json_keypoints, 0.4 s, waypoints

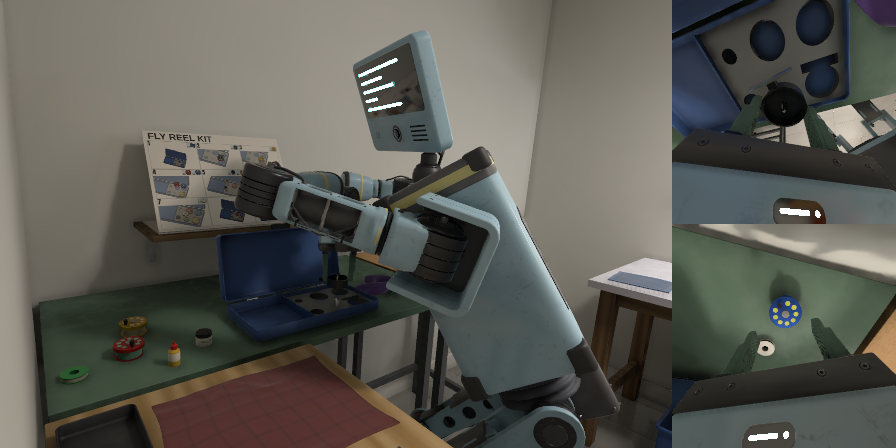R 574 -376 99, -1 -1 -100, -9 -100 1, 73. L 351 2 104, 1 0 -100, -88 -48 -1, 59. Base. Camera -18 959 432, 36 -91 -18, -92 -38 5
{"right": {"points": [574.7, -375.6, 218.6, 577.9, -329.9, 98.3, 569.8, -422.6, 98.9]}, "left": {"points": [350.4, 2.0, 224.5, 316.5, -16.5, 104.2, 385.4, 21.4, 104.7]}, "base": [0.0, 0.0, 0.000]}

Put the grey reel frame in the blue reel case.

{"right": {"points": [574.6, -375.7, 218.6, 577.8, -330.0, 98.3, 569.7, -422.7, 98.9]}, "left": {"points": [307.4, -52.1, 205.8, 273.2, -64.3, 85.8, 341.8, -39.9, 85.8]}, "base": [-0.1, -0.2, 0.000]}
